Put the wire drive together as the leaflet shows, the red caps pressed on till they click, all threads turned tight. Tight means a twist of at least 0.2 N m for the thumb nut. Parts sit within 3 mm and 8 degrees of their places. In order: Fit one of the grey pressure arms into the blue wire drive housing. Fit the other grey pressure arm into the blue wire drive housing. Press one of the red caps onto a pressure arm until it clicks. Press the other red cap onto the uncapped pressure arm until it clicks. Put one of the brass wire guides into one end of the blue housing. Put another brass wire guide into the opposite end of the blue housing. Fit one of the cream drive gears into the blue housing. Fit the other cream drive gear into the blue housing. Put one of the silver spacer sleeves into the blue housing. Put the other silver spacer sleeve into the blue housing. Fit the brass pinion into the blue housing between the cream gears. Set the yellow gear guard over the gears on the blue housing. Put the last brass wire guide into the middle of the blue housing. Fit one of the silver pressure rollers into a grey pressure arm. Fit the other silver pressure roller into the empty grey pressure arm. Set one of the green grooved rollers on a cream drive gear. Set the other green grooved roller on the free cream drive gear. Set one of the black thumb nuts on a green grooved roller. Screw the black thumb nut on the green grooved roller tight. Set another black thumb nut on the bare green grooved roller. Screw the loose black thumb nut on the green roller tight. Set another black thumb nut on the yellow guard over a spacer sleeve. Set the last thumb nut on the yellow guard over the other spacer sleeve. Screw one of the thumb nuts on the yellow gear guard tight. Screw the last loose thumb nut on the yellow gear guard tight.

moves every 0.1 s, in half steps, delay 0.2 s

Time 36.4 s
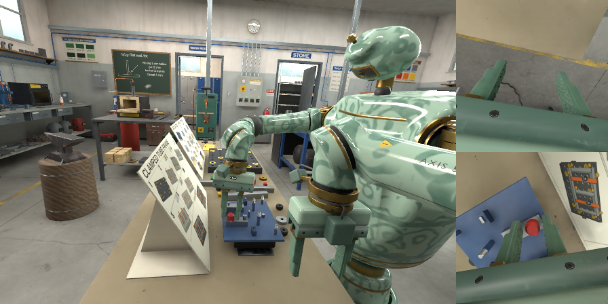C516 R506583377496598481402499519029e525531459 L541572322500600500600500507069e585521264

R505452512500498500500
R513444530500494500500
R527452560500488500500
R540472592500482500500
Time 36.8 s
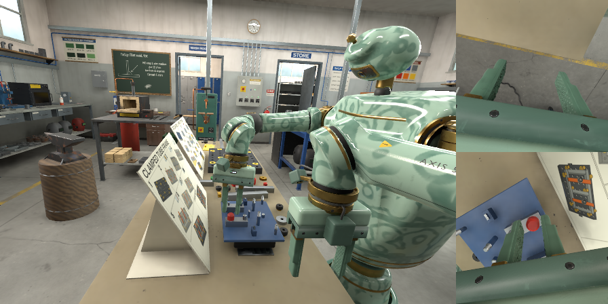C516 R507578378496598481402499519026e525528459 L541572322500600500600500507069e585521264

R549492613500478498510
R553506622500476498500e534498623
R553514620500474498500e545500620
R553518620500472498500e556502616
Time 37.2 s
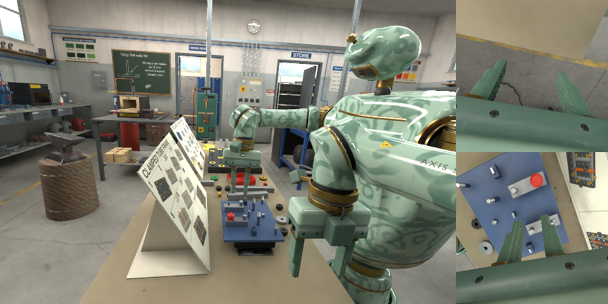C516 R514572395498598480400499507035e527524477 L541572322500600500600500507069e585521264

R555520620500470498500
R555520622500468498500
R555520620502468499500
R555520622502468499500
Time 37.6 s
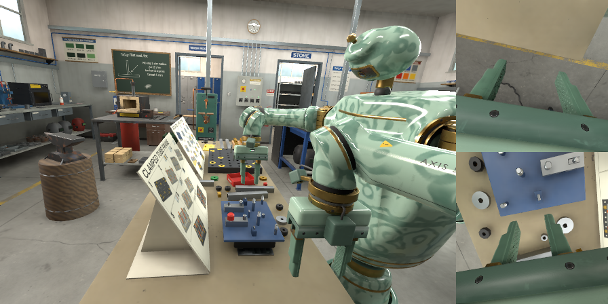C516 R524575420502598480401499488036e538525502 L541572322500600500600500507069e585521264

R553520622502468499500
R553520622500470500500
R555520622502472500500
R555524622502474499500
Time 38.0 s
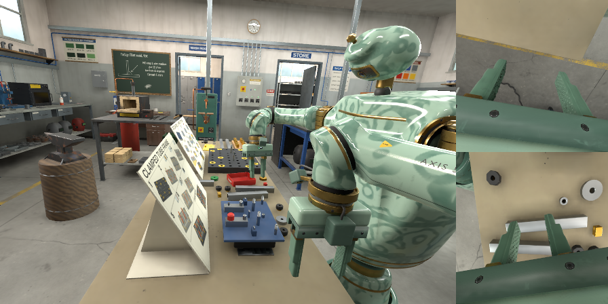C516 R534578441506598481405500468036e559524522 L541572322500600500600500507069e585521264

R552528617502478499500
R548534606502482499500
R536538581502486499500
R522540546
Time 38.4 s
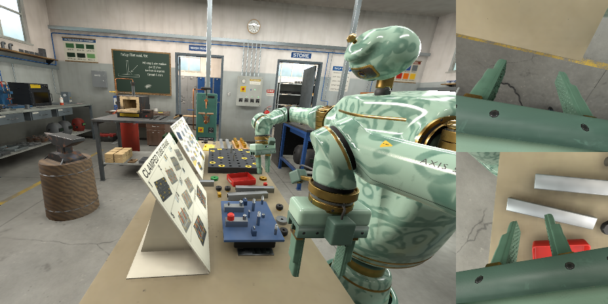C516 R545584469510598482414499449036e586522534 L541572322500600500600500507069e585521264

R508530518502496500500
R502514507
R501504502
hold
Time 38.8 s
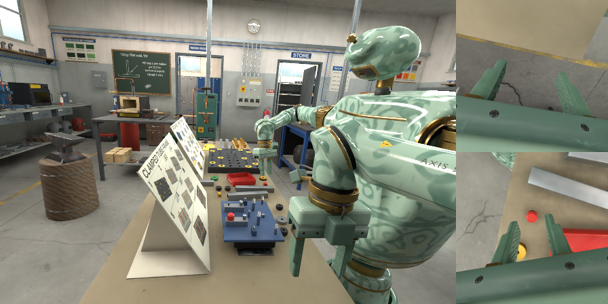C516 R550591480512598483417500444036e597521536 L541572322500600500600500507069e585521264

hold
hold
R503512497
R506528493
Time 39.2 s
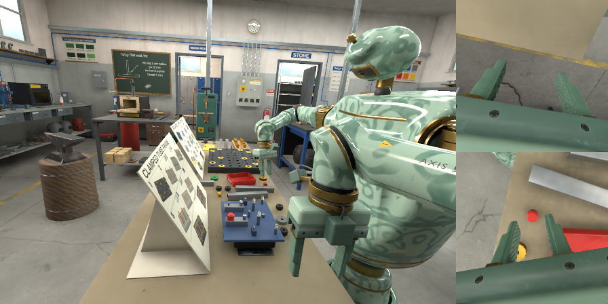C516 R550592480511598484417500444036e597521536 L541572322500600500600500507069e585521264

R507548496
R505556497
R504548499
R502530500
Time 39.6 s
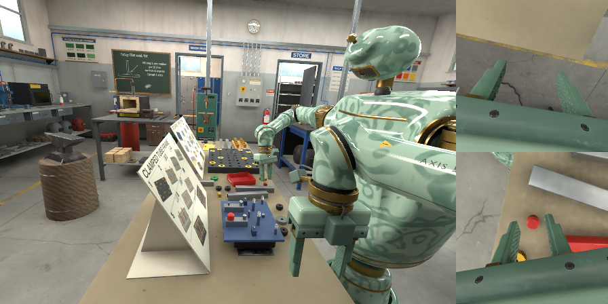C516 R551599479512598484417500444036e595522536 L541572322500600500600500507069e585521264

hold
R502504500
hold
R500500500500500500464
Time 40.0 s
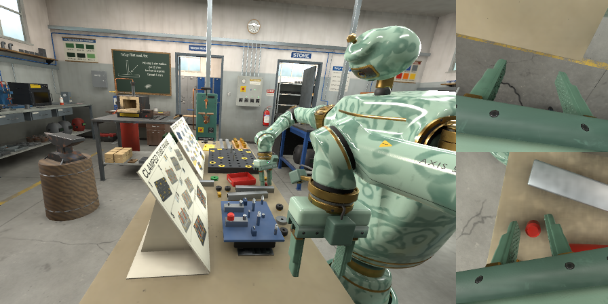C516 R551605479511598484417500444036e593523535 L541572322500600500600500507069e585521264

hold
hold
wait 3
R500478498
R496454493
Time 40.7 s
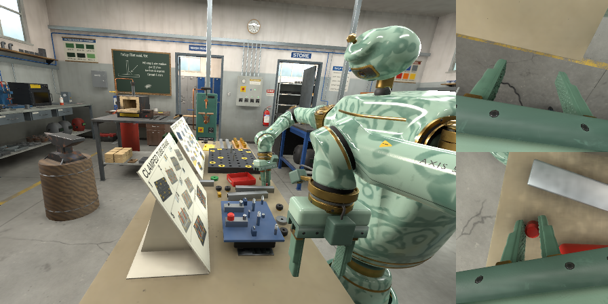C516 R551605479511598484417500444019e593523535 L541572322500600500600500507069e585521264

R484428472
R471414448
R457418424
R447430405499500498500e382502469
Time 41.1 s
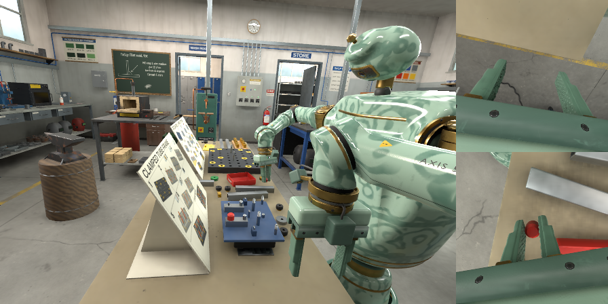C516 R551599478511598484417500444019e593522535 L541572322500600500600500507069e585521264

R441446395
R438454390
R438462388
R439464387498500501500
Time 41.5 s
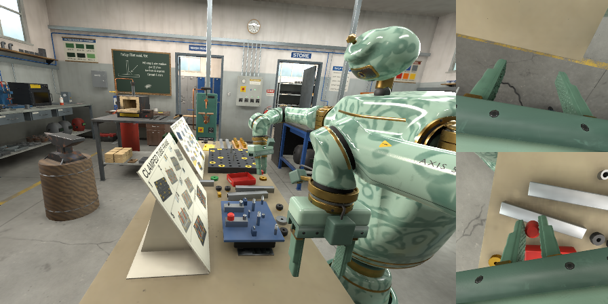C516 R540582459512598484417501444019e571523529 L541572322500600500600500507069e585521264

R437464386
R436464388
R438466388
R437468386
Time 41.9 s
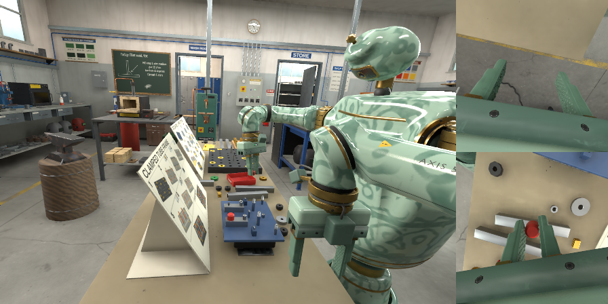C516 R529575439512598484417501444019e547522512 L541572322500600500600500507069e585521264

R435476386e438482388
R438492390e452488392
R447518405
R460544429
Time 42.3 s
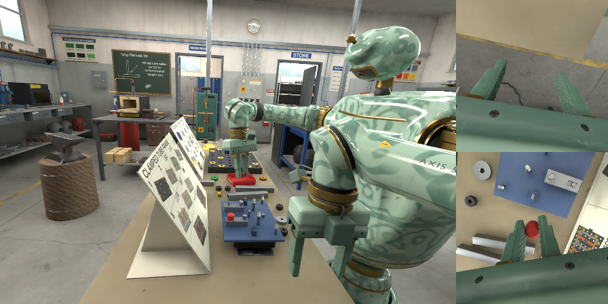C516 R515567413512598484417501444019e531518490 L541572322500600500600500507069e585521264

R475558459
R489554485
R499536498
R501518502
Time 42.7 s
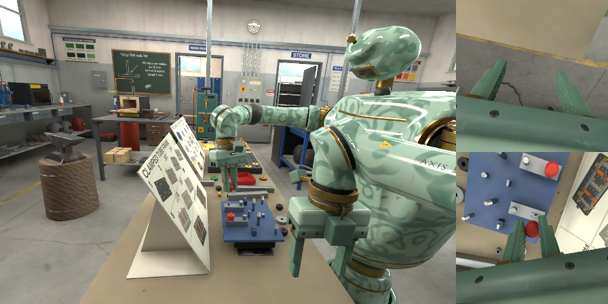C516 R506574397512598484418501443019e526521474 L541572322500600500600500507069e585521264

hold
hold
hold
R503504497
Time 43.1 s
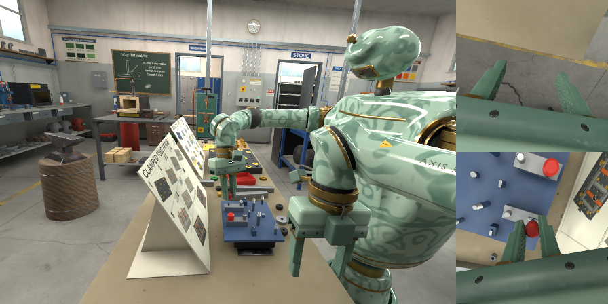C516 R506579397511598483417500444019e526524474 L541572322500600500600500507069e585521264

R503510495
R503514497
R502516500
R502514500
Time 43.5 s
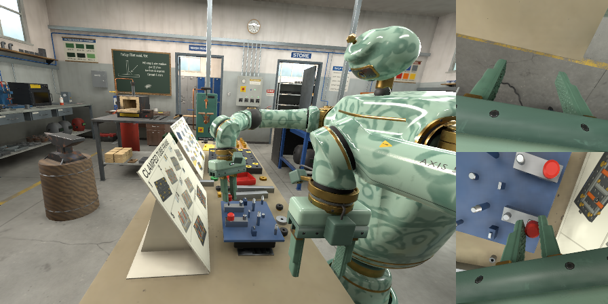C516 R506581396512598483417500444019e526525473 L541572322500600500600500507069e585521264

R502512500
R500508500
hold
hold
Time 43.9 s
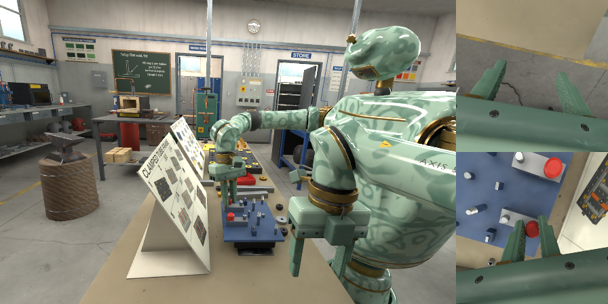C516 R506584396512598483417500444019e526527473 L541572322500600500600500507069e585521264

hold
R502504500
R502510500
R502514500
R500516500
